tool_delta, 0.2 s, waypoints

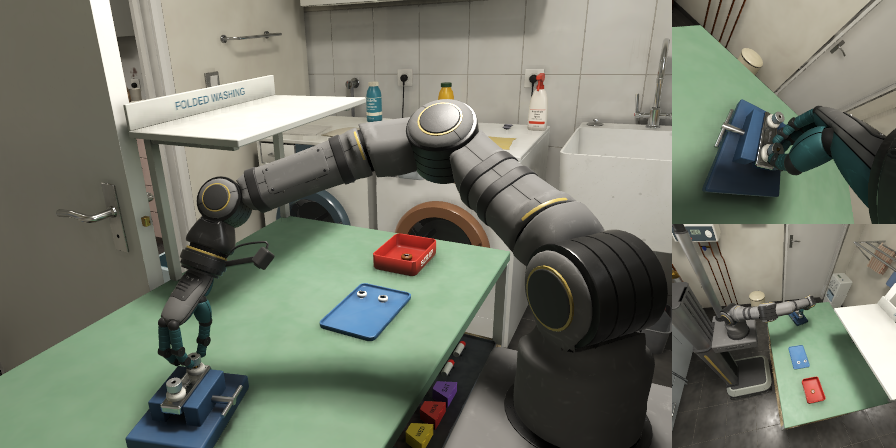R -223 427 624, 1 100 1, -62 1 -79, 12, tips 13 26 104, 20 51 105, 5 51 105. Base. Camera 512, -2 36 93, 100 6 0

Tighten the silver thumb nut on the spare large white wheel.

R501501501499500571488t501509497i499496499m500497498 B500500500
